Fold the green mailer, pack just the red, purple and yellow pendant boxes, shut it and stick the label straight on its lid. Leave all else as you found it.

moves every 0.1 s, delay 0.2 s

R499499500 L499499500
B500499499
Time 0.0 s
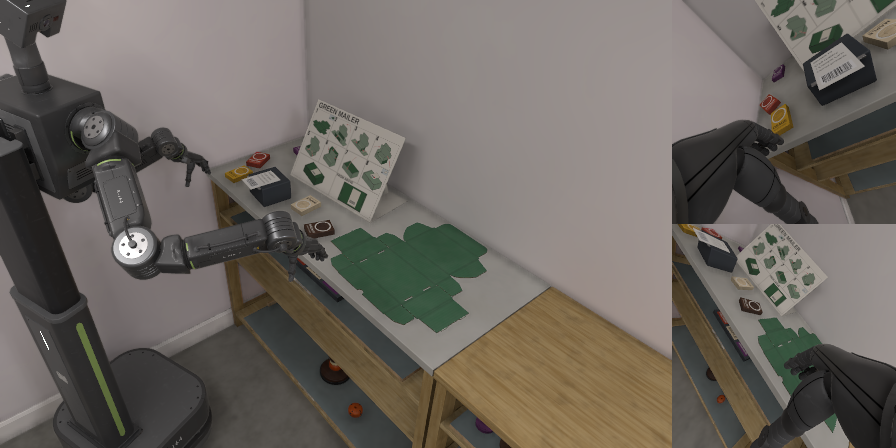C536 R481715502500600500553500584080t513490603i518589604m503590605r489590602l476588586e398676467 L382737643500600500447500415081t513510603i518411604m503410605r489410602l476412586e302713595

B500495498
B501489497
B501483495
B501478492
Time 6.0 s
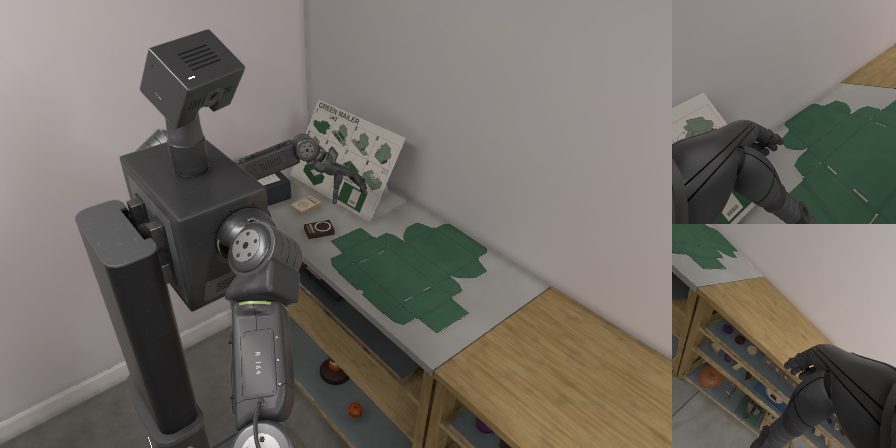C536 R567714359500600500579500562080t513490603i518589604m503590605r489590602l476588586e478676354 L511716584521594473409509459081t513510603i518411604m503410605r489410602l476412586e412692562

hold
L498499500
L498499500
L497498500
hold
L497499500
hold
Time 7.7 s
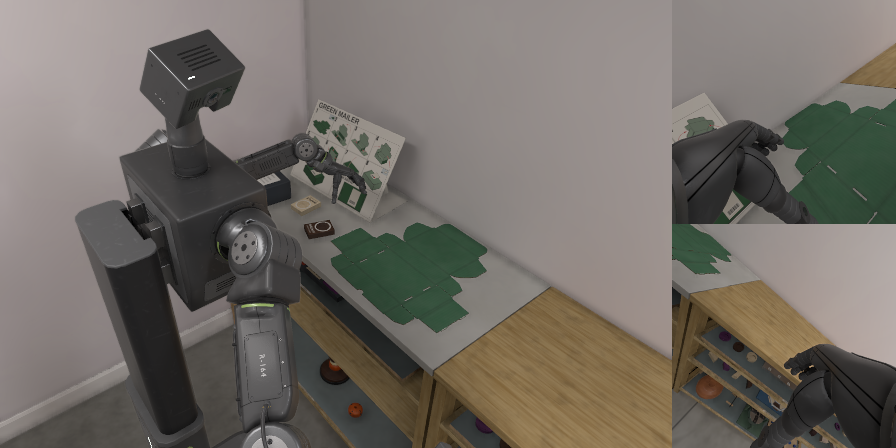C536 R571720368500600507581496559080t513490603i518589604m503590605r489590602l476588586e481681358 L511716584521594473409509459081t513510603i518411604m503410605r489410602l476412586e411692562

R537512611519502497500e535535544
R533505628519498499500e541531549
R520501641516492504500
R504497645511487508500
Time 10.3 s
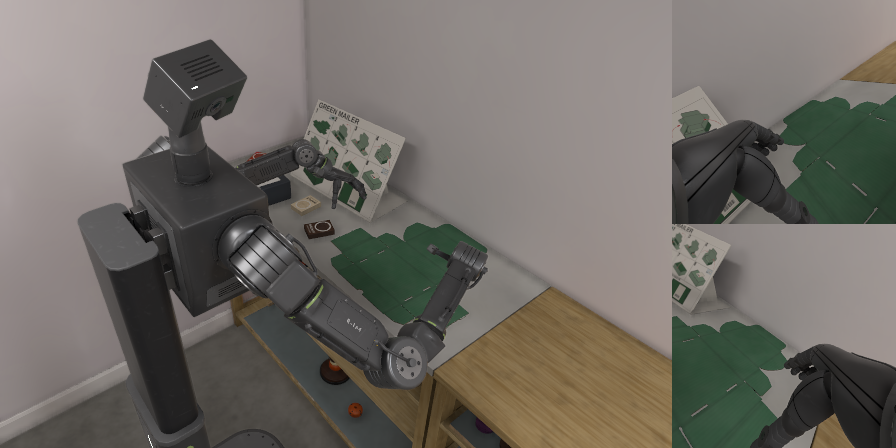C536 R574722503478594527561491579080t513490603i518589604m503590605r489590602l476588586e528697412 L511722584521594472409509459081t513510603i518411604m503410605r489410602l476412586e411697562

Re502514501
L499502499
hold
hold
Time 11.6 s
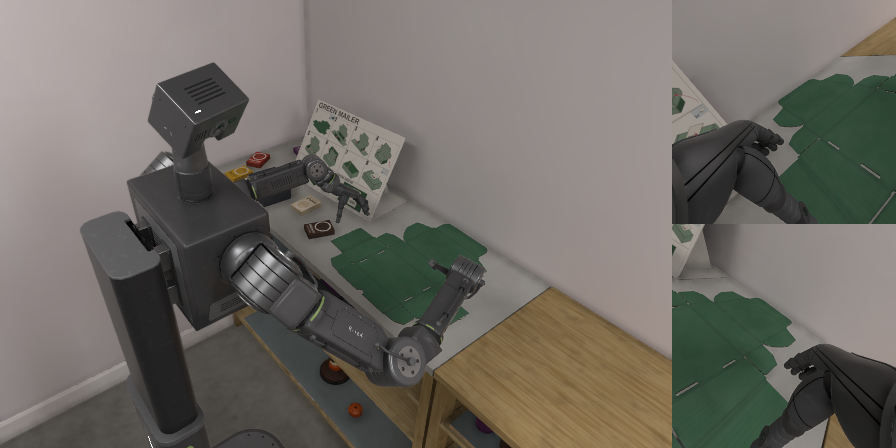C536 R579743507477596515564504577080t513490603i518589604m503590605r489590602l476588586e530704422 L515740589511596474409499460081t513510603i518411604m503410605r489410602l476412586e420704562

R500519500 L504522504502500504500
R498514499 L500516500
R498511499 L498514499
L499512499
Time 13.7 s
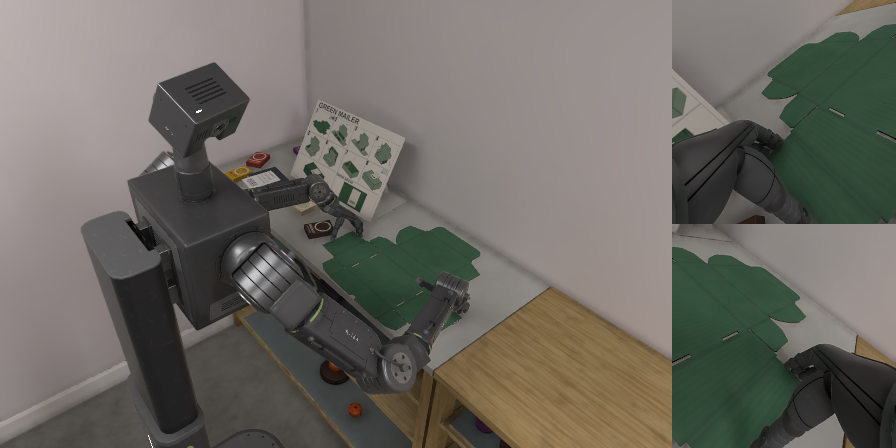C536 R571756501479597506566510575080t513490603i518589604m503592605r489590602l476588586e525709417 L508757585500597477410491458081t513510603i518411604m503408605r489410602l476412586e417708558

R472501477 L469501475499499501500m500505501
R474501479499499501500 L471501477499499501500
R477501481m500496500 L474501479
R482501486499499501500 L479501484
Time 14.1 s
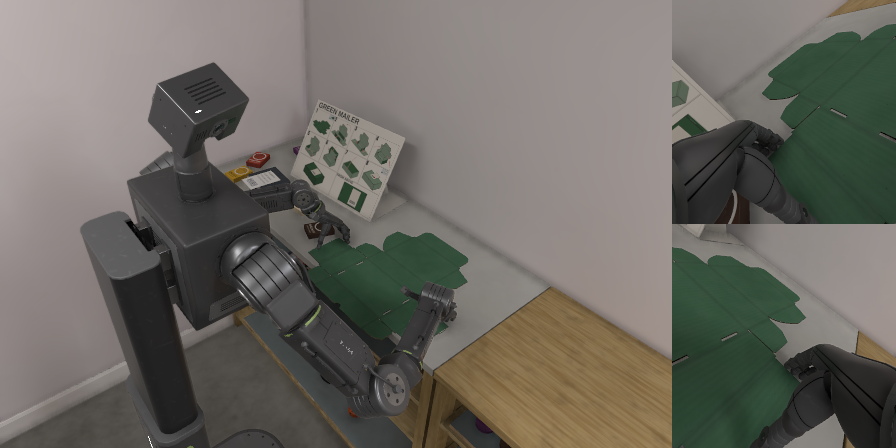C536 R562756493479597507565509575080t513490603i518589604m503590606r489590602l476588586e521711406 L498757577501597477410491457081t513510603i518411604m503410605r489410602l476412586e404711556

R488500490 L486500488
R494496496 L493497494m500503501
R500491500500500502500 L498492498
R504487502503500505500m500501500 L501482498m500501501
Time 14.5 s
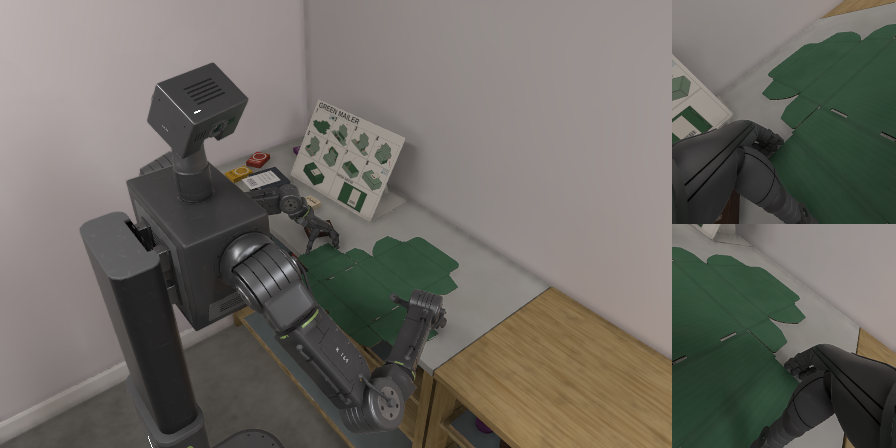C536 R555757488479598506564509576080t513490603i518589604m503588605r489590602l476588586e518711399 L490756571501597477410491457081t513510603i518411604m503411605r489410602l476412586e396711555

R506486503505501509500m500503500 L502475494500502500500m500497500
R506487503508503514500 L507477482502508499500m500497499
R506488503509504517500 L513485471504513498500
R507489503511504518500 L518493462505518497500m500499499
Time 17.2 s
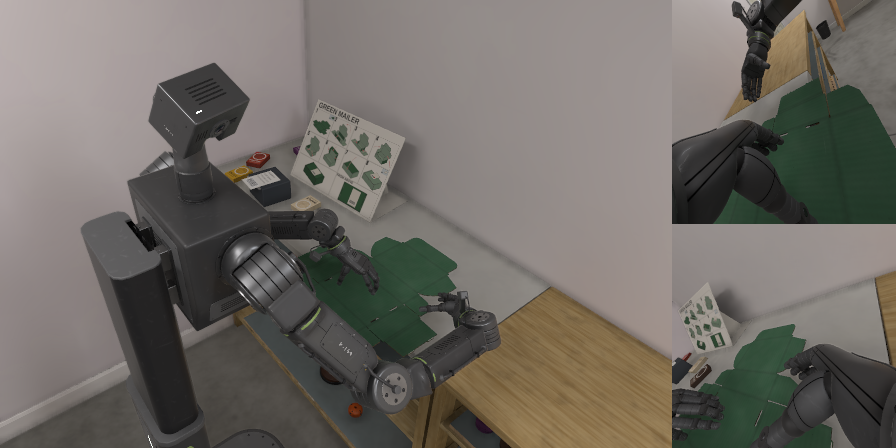C536 R563738495422536551561528574080t513489603i518589604m503589606r489590602l476588586e522710411 L515749520503600498407503537081t513511603i518411604m503411605r489410602l476412586e421715549

hold
L499505500
L499511501
L499516501
L498517500500501499500
L498518500
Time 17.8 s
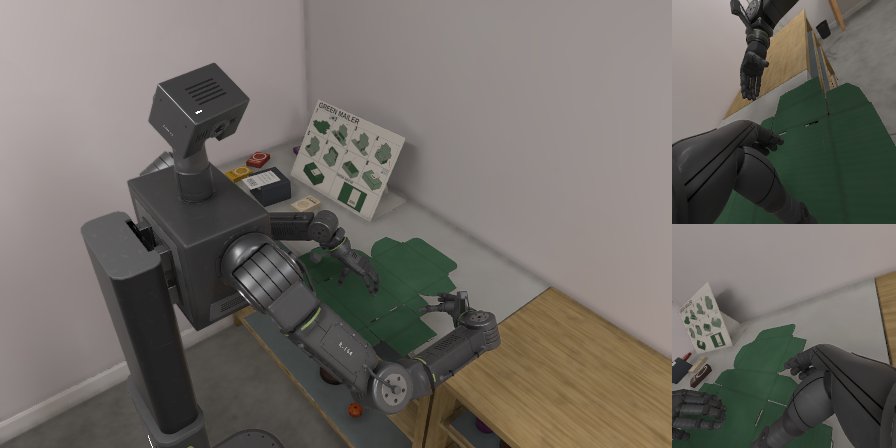C536 R563738495422536551561528574080t513489603i518589604m503589606r489590602l476588586e522711411 L515751521503600498407503537081t513511603i518411604m503411605r489410602l476412586e421716548

R499499500500501500500 L498516500500500498500
R499500502500502503500 L498511500503500496500
R500502504499504507500 L497505499506500492500
R500503506499506510500 L496503498508500490500
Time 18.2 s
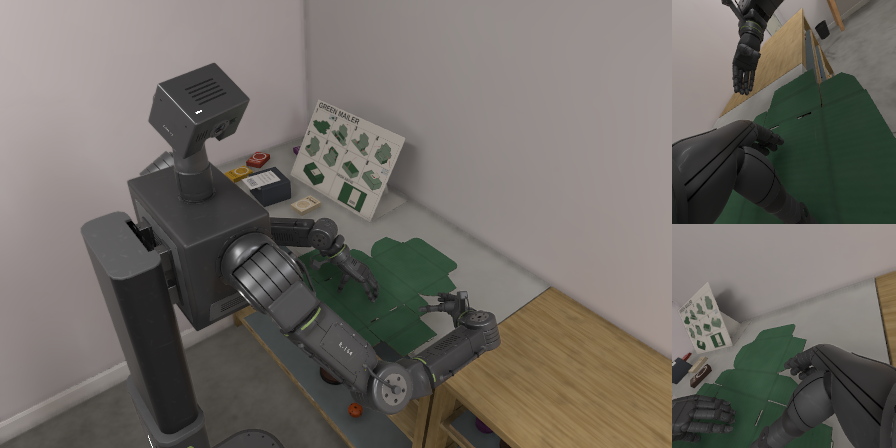C536 R563738495422536552562528574080t513489603i518589604m503589606r489590602l476588586e522711411 L515757521504600498407504538081t513511603i518411604m503411605r489410602l476412586e420717547

R500504507499507511500 L496502498509500487500
R500504507498507511500 L496503498510500487500
R500504507498507511500 L496504498510500486500
R500504507498506510500 L496504498510500486500t501498501
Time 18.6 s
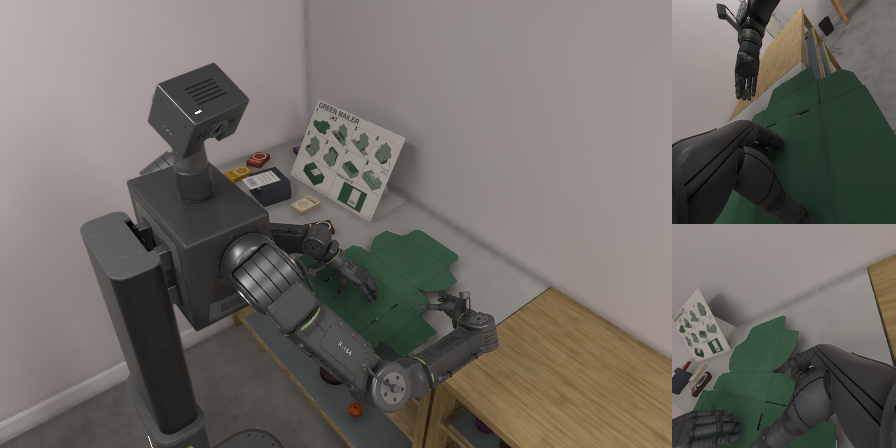C536 R563739497422528556563535570080t513489603i518589604m503589606r489590602l476588586e522711412 L515758520515599507408511538081t512512603i518411604m503411605r489410602l476412586e416719545

R500504507499506510500 L496505499510500486500
L497506499510501488500m501499501
L497506500508501489500t502497501
L498506501505500493500
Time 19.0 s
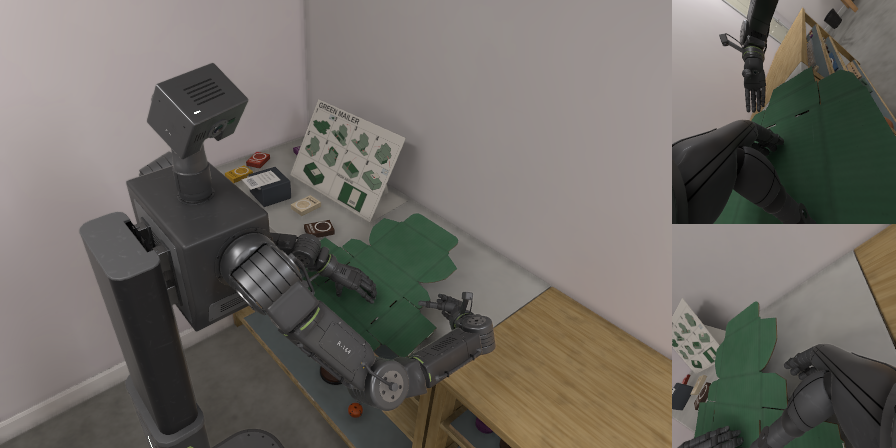C536 R563741499424519562563545564080t513489603i518589604m503589606r489590602l476588586e521712414 L515758520531593519411521540081t512512603i518411604m503411605r489410602l476412586e409721541

hold
Lt503497501m501501500
hold
Lt503496502
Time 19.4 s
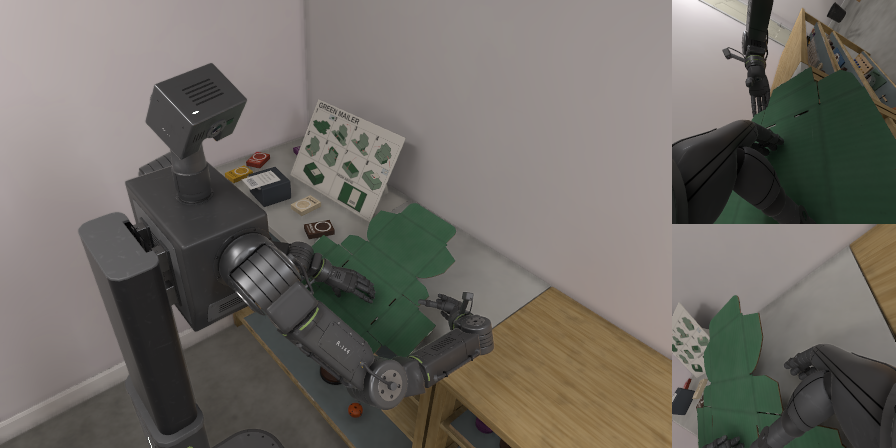C536 R563741500424517563563546563080t513489603i518589604m503589606r489590602l476588586e521712415 L514758519539588526413526542081t511512603i518411604m503409605r489410602l476412586e405723538

Lt504496502
hold
R500500501 Lt504496502m500502501
R501500501
Lt505495502
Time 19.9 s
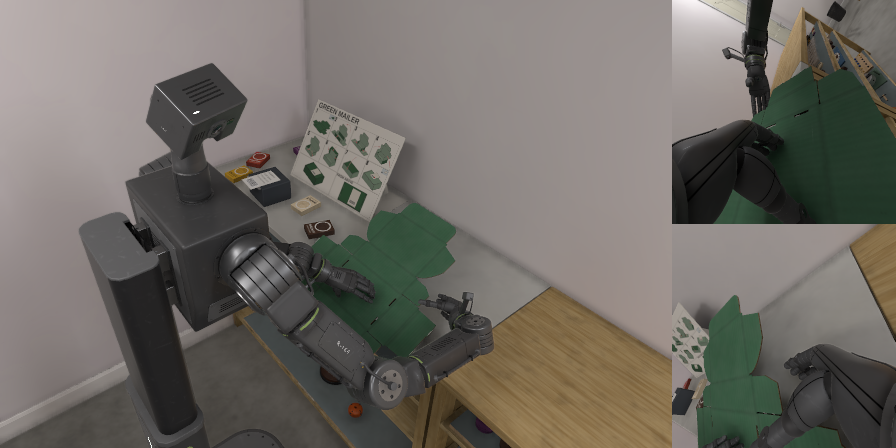C536 R563741500424517563563546563080t513489603i518589604m503589606r489590602l476588586e521712415 L514758520539588526413526542081t511511603i518411604m503409605r489410602l476412586e405723537

hold
hold
R493500508
R487500516 Lt505495502m501503500
R480501524500501501500
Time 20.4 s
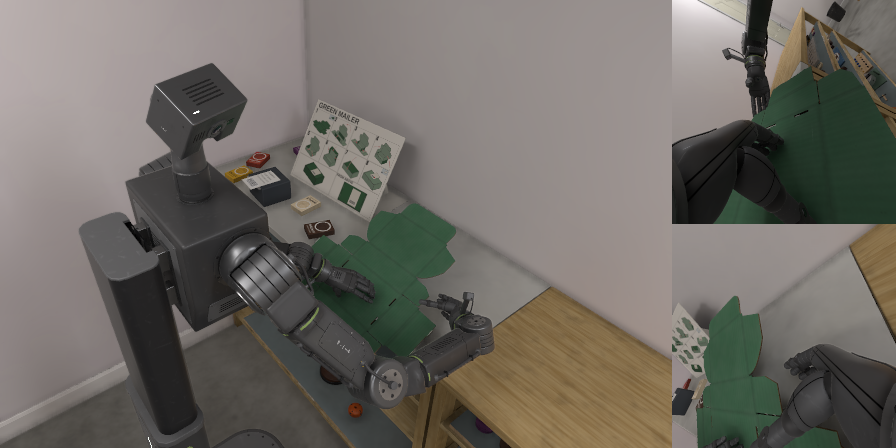C536 R564741500424517563563546563080t513489603i518589604m503589606r489590602l476588586e521712415 L514758520539588526413526542081t512511603i518411604m503409605r489410602l476412586e406723538

R477501528 Lt506494502
R475501530
R475501530
R477501527 Lm500504502
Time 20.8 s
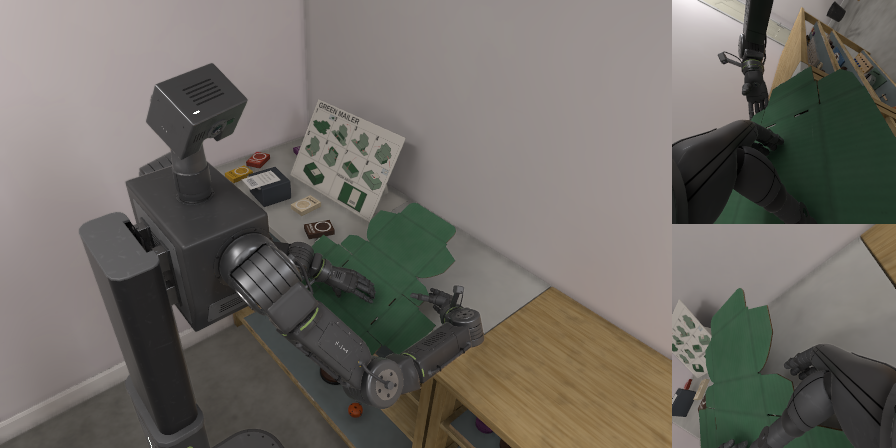C536 R558741507424517563563547562080t513489603i518589604m503589606r489590602l476588586e519714417 L514758520539588526413526542081t512511603i518411604m504409605r489410602l476412586e406723538

R480501523
R487501513501497497500 L501505502497500504500
R493501504502494493500 L502505503494500508500
R495501499503492491500 L503504504491500512500t504493502m500504501
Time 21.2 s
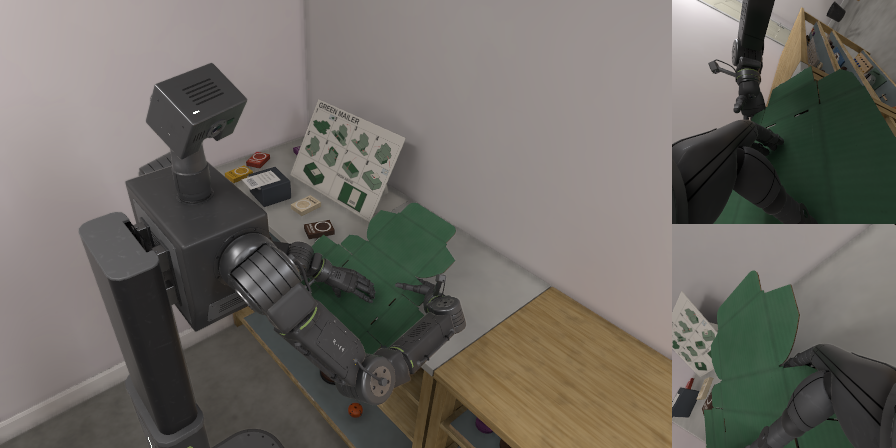C536 R549742517425517564563547562080t513489603i518589604m503589606r489590602l476588586e516717421 L514758520539588526413526542081t513511603i518411604m504409605r489410602l476412586e406723538

R495502497503492490500 L503504504491500513500
R495503497504493489500i500497501 L503505504491500514500
R496506496504493489500i500495502 L503505504491499514500
R496507495504493488500i501492503 L503507504491499515500t500495502
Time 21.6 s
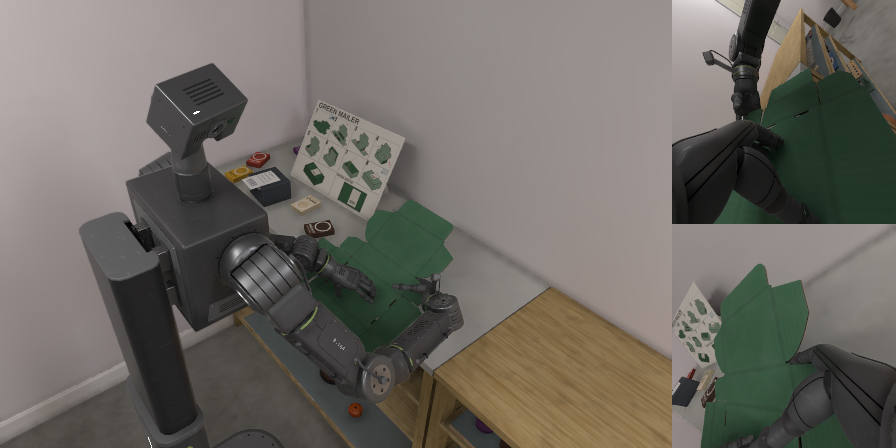C536 R548742517422522558562539568080t513489603i517593603m503589606r489590602l476588586e516717421 L514758520529594519411520541081t515511603i518411604m504411605r489410602l476412586e410721542

R495507495504493488500i501490504 L502508504491499515500
R495508495504494488500i501488505 L502508503491499516500t498498500
R494508494505494488500i501488504 L501508503491499515500m499502502
R492506493506495486500i501488504 L500508502494499511500t497499500
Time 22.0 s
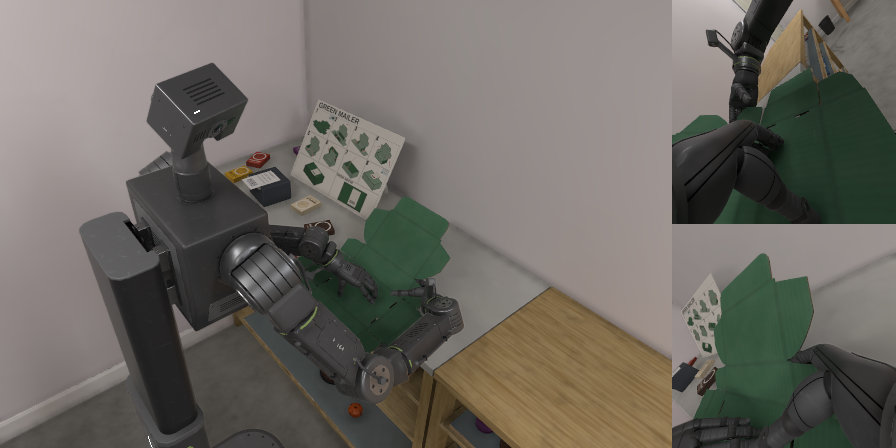C536 R547745515422531554561527574080t513490603i517595602m503589606r489590602l476588586e515717421 L515758520516598508409512539081t517508604i518411604m504411604r489410602l476412586e416718545

R489503491507497484500i501491503 L499508502
R487501491508498482500 Lt497498500m499501502
R485501490509499482500i501497501 Lt496498500m499500502
R484502489509499481500i501498501 L498507502500500502500
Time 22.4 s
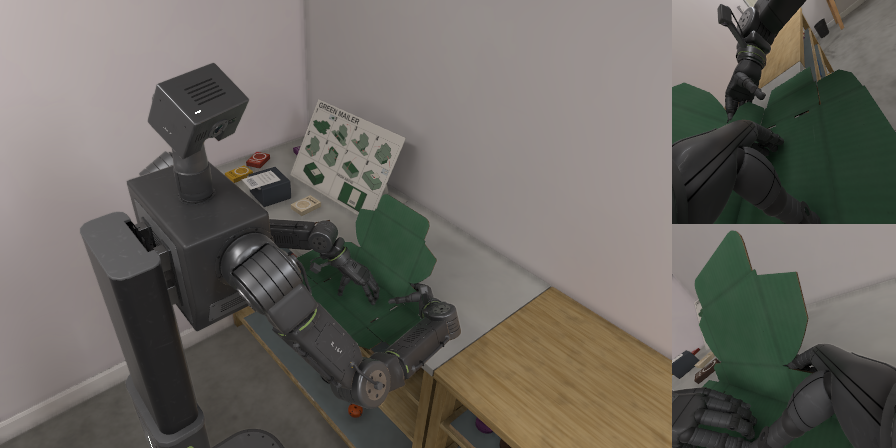C536 R545748512426541553561509579080t513490603i518585606m503589606r489590602l476588586e511719417 L516758520504600500408503538081t515509604i518411604m504412605r489410602l476412586e421717546

R483504489509500482500i501499500 Lt496498500
R481506488509500483500i501500500 Lt496498500m499500501
R481507488509500485500 L498508502500500502500
R486505491506500490500i502501500 Lt495498500m499499501
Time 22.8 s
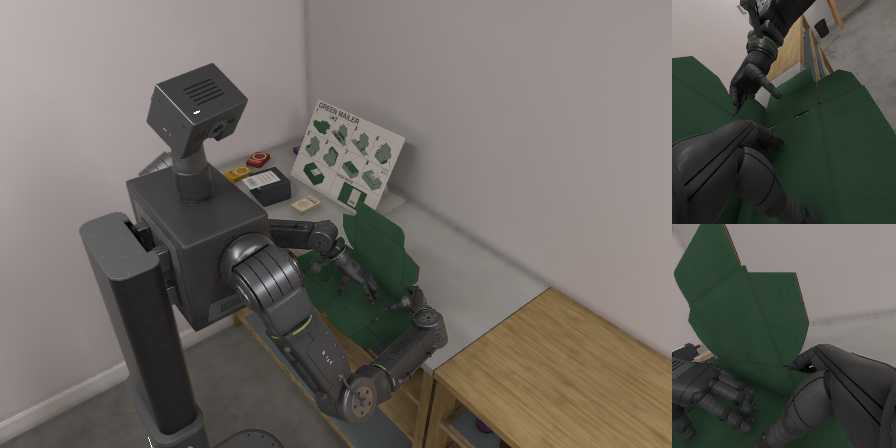C536 R541749509435550557561490579080t513489603i517585605m503589606r489590602l476588586e506722412 L516758520504600499408504538081t515509603i518411604m503412606r489410602l476412586e421717546

R493502497i502501500 Lt495498500
R504497506496499504500i502502500 Lt495498500m499499501
R514494513491499510500 Lt495497500
R522494519486499514500i502502500
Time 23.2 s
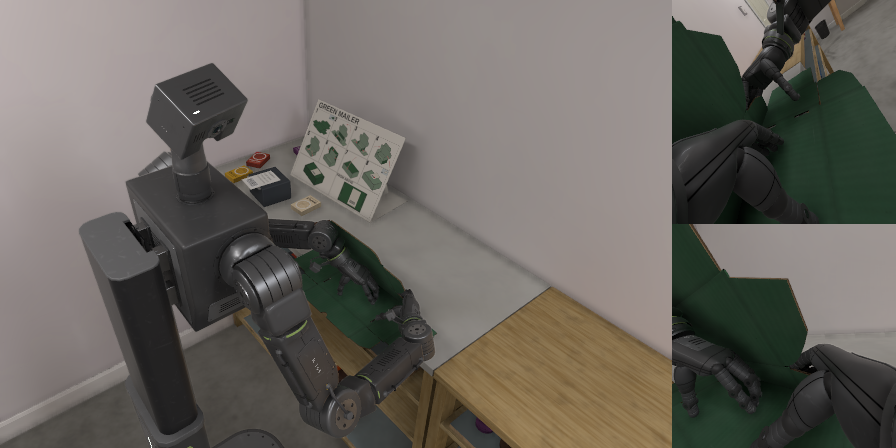C536 R537751506442554561559476577080t513489603i517587605m503589606r489590602l476589585e499724408 L515758520504600499407504538081t514508603i518411604m504411606r489410602l476412586e421717547

R525498520485500513500
R522502513488500508500 L499508502m499499500
R518505502493500502500i501501500 Lt495498500m499499500
R515505490496500498500i501501500
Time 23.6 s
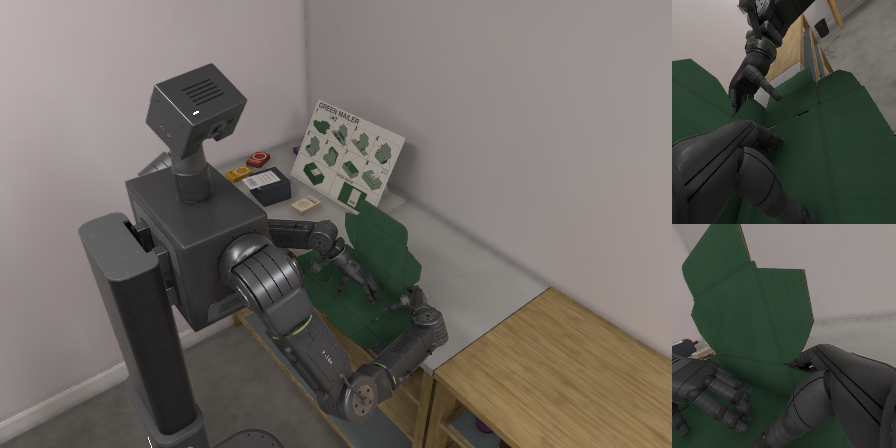C536 R543749511434552554561495579080t513489603i518588604m503589606r489590602l476588586e509721415 L515758520503600499407503538081t514508603i518411604m503411606r489410602l476412586e421717546

R513504481498500497500e507494488 Lt494497500
R514503474498500497500i499499501
R512502471498501495500 Lm499499501
R502499474499503491500i498498501 Lt494497500
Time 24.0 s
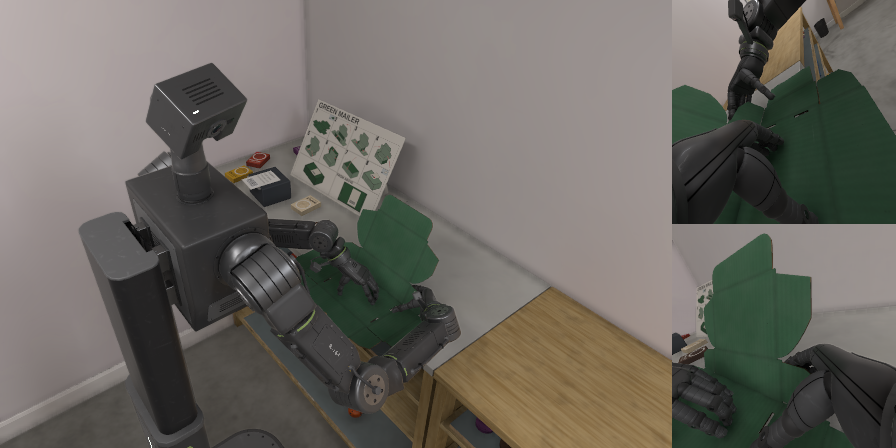C536 R549751509433555550560501580080t513489603i520591604m503589606r489590602l476588586e513718416 L515758520503600499407503538081t514508603i518411604m503411605r489410602l476412586e421717546

R488495481501506487500i499498501
R475493490501508484500i499498501
R468493497501509482500i499497501 Lt493496500
R464495505500510481500i499497501 Lm499498500
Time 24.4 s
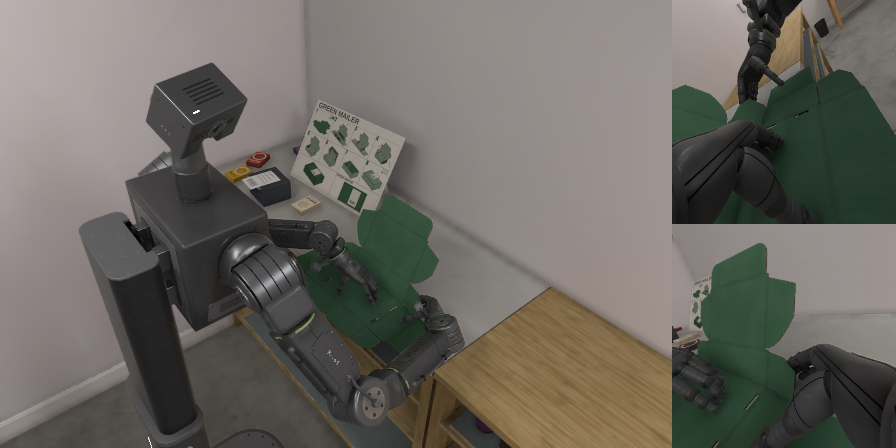C536 R550751500441562552563495578080t513490603i518591603m503589606r489590602l476588586e511718406 L515758520503600499407503538081t514508603i518411604m503411605r489410602l476412586e421717546

R463497511500510482500i500497501
R466499515498509484500
R473502514496507487500i501496502
R484502510496504492500
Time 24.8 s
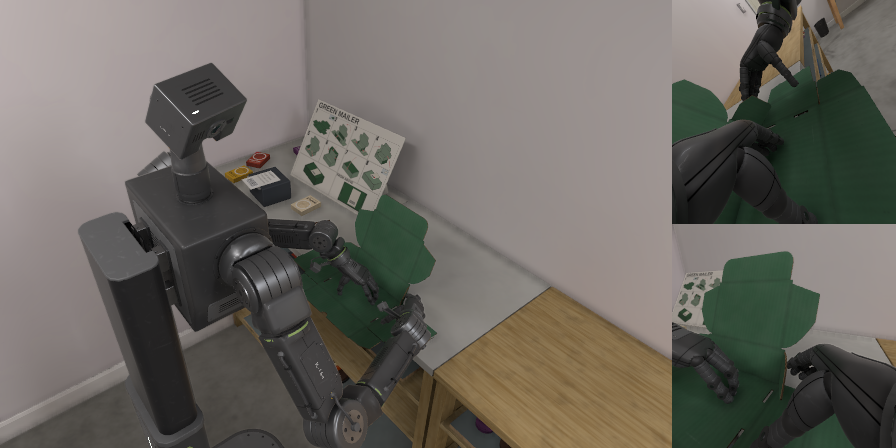C536 R539749500463573558569480569080t513490603i516590604m503589606r489590602l476588586e500720397 L515758520503600499407503537081t513508603i518411604m503410605r489410602l476412586e421717546

hold
Ri501500500 Lm500499501
R500501501
Ri501503499
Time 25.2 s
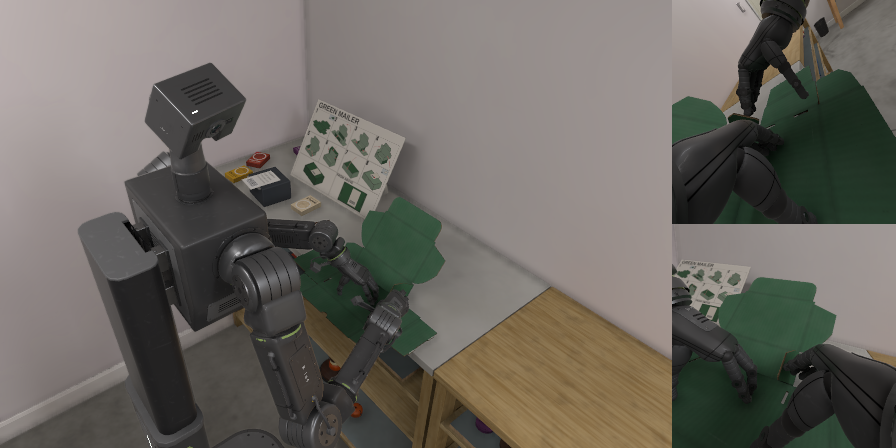C536 R532750504476579557571474565080t513490603i517585605m503589606r489590602l476588586e490725399 L515758520502600499407502537081t513508603i518411604m503410605r489410602l476412586e421717546

hold
Ri502504499
hold
Ri501503499 Lm500499501
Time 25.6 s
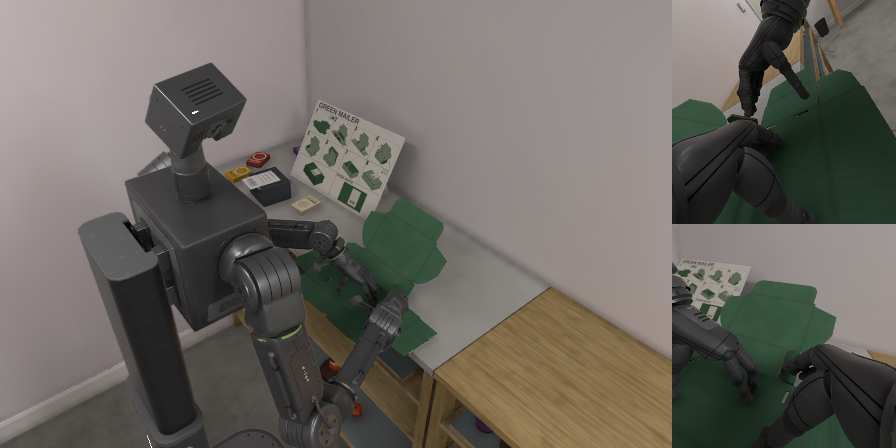C536 R532750504476579557571475566080t513489603i517586605m503589606r489590602l476588586e490725399 L515758520503600499407503537081t513508603i518411604m503410605r489410602l476412586e421717546

hold
hold
R495499495498499495500t500505501i499495501m500495499r500494500l500496502
R490497489497497490500t500511501i499489501m500489499r500489500l500492504
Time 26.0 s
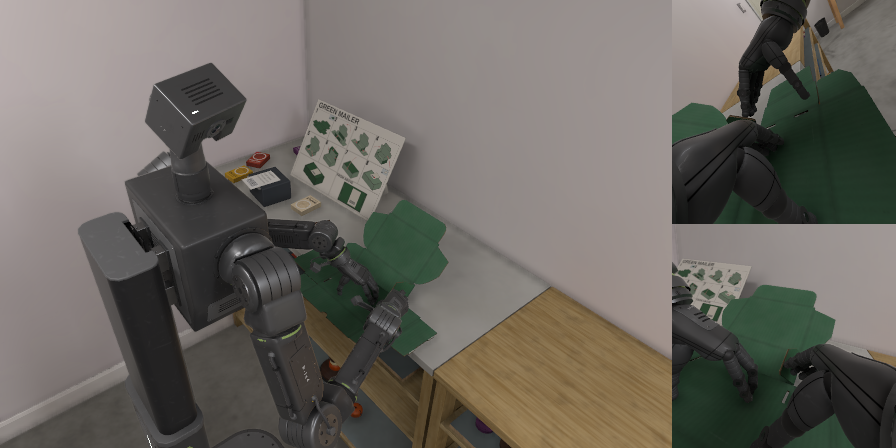C536 R532750504476579556571475566080t513489603i518590604m503589606r489590602l476588586e490725399 L515758520503600499407503537081t513508603i518411604m503410605r489410602l476412586e421717546

R483496482496495485500t500512501i500488501m500488500r500488500l500492504
R480495478495494482500t500506501i500495501m500500501r500494500
R478496475495494480500t500514501i500493501m500497501r500494500l501495502
R479497473496494479500t500502500i500498500m500497500r500498500l501496502
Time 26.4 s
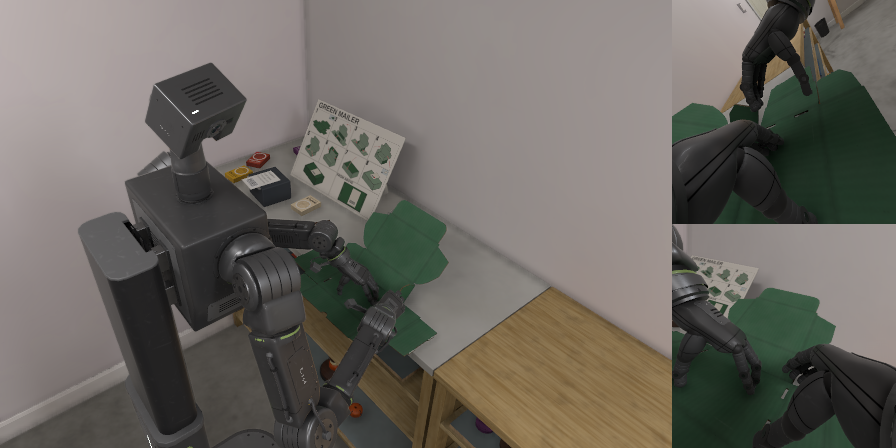C536 R529749500483583554566469568068t513499605i518580605m503580605r490580602l476581589e487724395 L515758520503600499407503537081t513508603i518411604m503410605r489410602l476412586e421717546

R483502469499493479500t500501499m500496499r500497500
R488508467502493479500t500498499i500499499m500496499
R492516467503494481500t501515499i500493500m500496500 Lt493497500
R494522472504495484500t500501500i500499500m500498500
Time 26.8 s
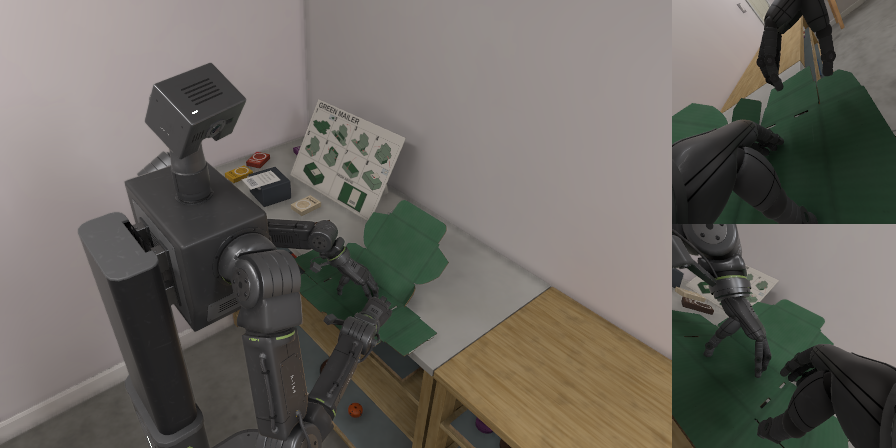C536 R522748490501587549551457575058t513505605i518576606m503577605r490576602l477576591e480719384 L515758520503600499407503537081t513508603i518411604m503410605r489410602l476412586e421717546

R497528482503497489500i500501500m500499500 Lm501499500
R500529492i500502500
R501522498
hold
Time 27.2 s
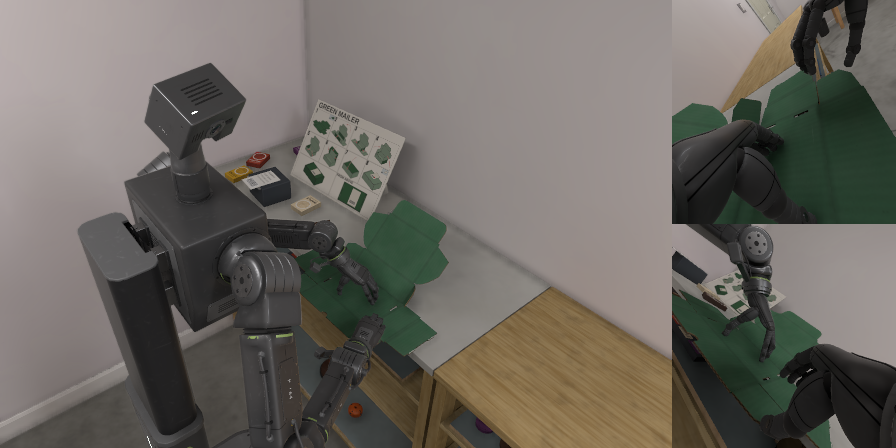C536 R520755480516583553536445575052t513509605i518573606m503574605r490575602l477575592e479712373 L515758520503600499407503537081t513508603i518411604m503410605r489410602l476412586e421717546

Rt500499500
hold
Lt494497500
hold
Lt495497500
R501500502
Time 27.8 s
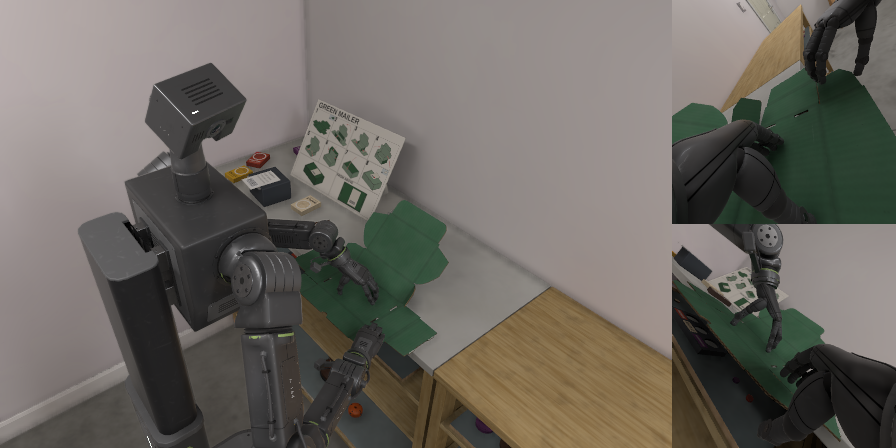C536 R521760479517583554535444575056t513505605i518574606m503574605r490575602l477575592e480712373 L515758520502600499407503537081t512508603i518411604m504410605r489410602l476412586e421717546

R501501502
hold
Lm500500501
hold
R501500501
hold
Lt496497500
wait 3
Lm500500501
hold
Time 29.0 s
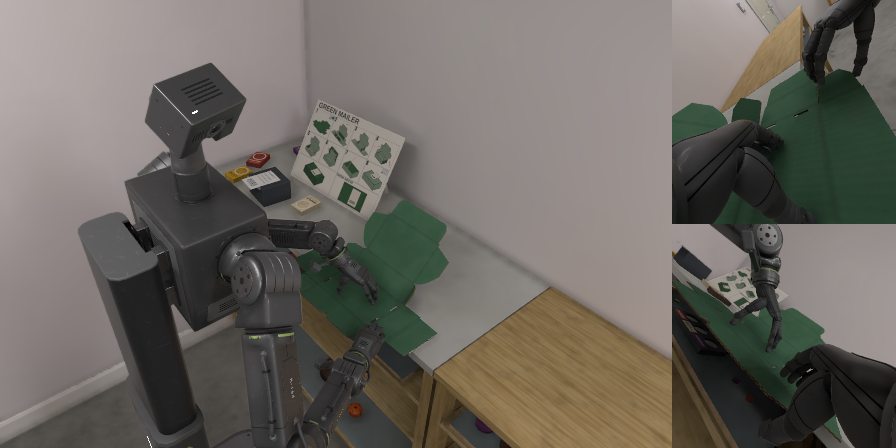C536 R521760479517583554535444575056t513505605i518574606m503574605r490575602l477575592e480713374 L515758520503600499407503537081t512508603i518411604m503410605r489410602l476412586e421717546

R503501505
R506501511
R507497515499499500500 Lt497497500
R507491515
R505481512500498500500
R502474509500496500500 Lm500501501
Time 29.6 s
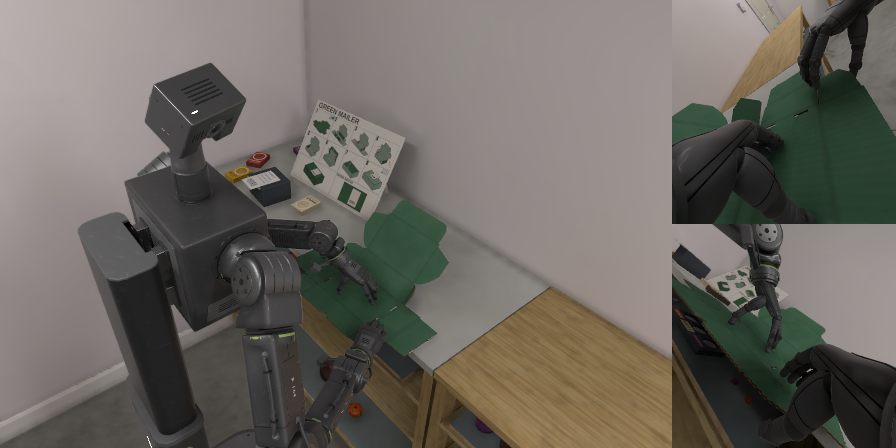C536 R522760482517583553535444575056t513505605i518574606m503574605r490575602l477575592e481714376 L515758520503600499407503537081t512508603i518411604m503410605r489410602l476412586e421717546

R497469511498493501500
R493469516495491502500
R487474522493490502500t500503500
R483481527492490503500t500504500
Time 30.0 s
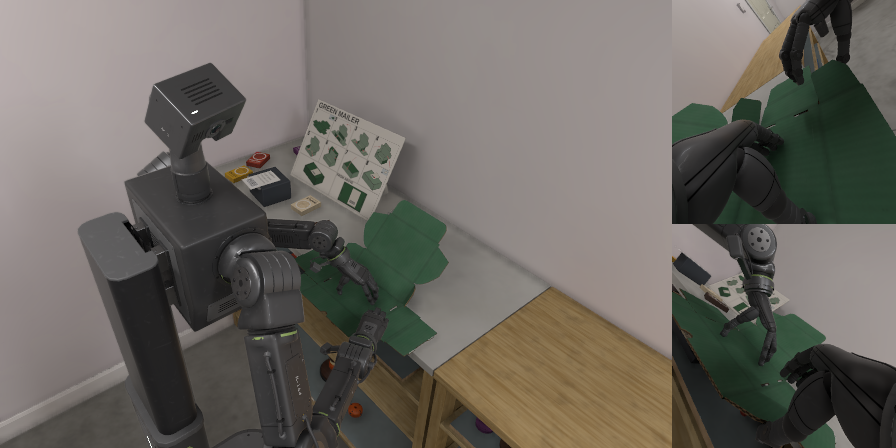C536 R523752486514583553532445577058t513503604i518574606m503574605r490575602l477575592e486714376 L515758520503600499407503538081t512508602i518411604m503410605r489410602l476412586e421717546

R480491530493490502500 Lt497497501
R479500530494490502500e511514528
R480509527496491501500t500504500e507512525
R482514523498491501500e506509521
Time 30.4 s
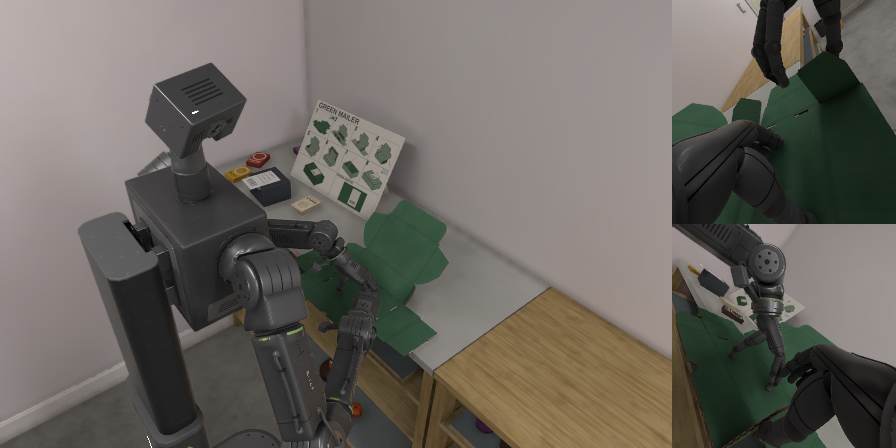C536 R517745494506588547523453585057t512504604i518574606m503574605r490575602l477575592e493715382 L515758520503600499407503538081t513508602i518411604m504410605r489410602l476412586e421717546

R486516517499493500500e507505515
R491516512500495500500t501503500e507502509
R495511506500497500500t502502500e505501505 Lt498497500
R498506503e503500502
